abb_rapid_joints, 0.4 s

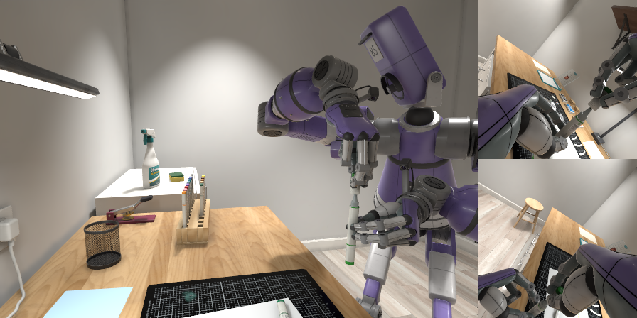R joints -43 141 100 97 85 -73 26, 585 -69 258, 0 0 -100, 83 56 0, 1, tips 15 38 124, 24 51 125, 5 56 125, -10 43 55. L joints 87 27 -71 120 -10 -69 151, 579 -67 164, 53 -81 -24, -83 -56 3, 6, tips 15 -36 124, 24 -57 125, 6 -57 125, -11 -42 56. Torso joints 283. Camera 1106 33 361, -82 -56 -13, -57 82 0
T_ROB_R: MoveAbsJ [-43.2,141.4,100.4,96.5,85.1,-72.9,26.4], vmax, fine, tool0;
T_ROB_R: g_MoveTo 1.1;
T_ROB_R: Set_thumb [14.7,37.5,123.9];
T_ROB_R: Set_index [24.2,50.9,124.9];
T_ROB_R: Set_middle [5.4,56.4,125.1];
T_ROB_R: Set_ring [-10.1,42.9,55.5];
T_ROB_L: MoveAbsJ [87.0,27.2,-70.7,119.6,-10.3,-68.7,151.0], vmax, fine, tool0;
T_ROB_L: g_MoveTo 6.3;
T_ROB_L: Set_thumb [15.5,-35.7,124.1];
T_ROB_L: Set_index [24.4,-56.8,125.1];
T_ROB_L: Set_middle [6.1,-57.2,124.8];
T_ROB_L: Set_ring [-10.7,-42.4,55.9];
Set_torso [282.9];

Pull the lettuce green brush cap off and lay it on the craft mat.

T_ROB_R: MoveAbsJ [-41.8,141.9,101.4,90.1,85.7,-75.3,24.0], vmax, fine, tool0;
T_ROB_R: g_MoveTo 0.0;
T_ROB_R: Set_thumb [13.4,52.4,119.0];
T_ROB_R: Set_index [22.4,46.3,123.2];
T_ROB_R: Set_middle [5.5,45.5,120.2];
T_ROB_R: Set_ring [-10.1,42.7,55.5];
T_ROB_L: MoveAbsJ [87.1,27.2,-70.7,119.6,-10.2,-68.8,150.9], vmax, fine, tool0;
T_ROB_L: g_MoveTo 0.0;
T_ROB_L: Set_thumb [17.1,-58.9,115.0];
T_ROB_L: Set_index [21.6,-44.8,120.3];
T_ROB_L: Set_middle [5.1,-47.0,120.2];
T_ROB_L: Set_ring [-10.7,-42.5,55.9];
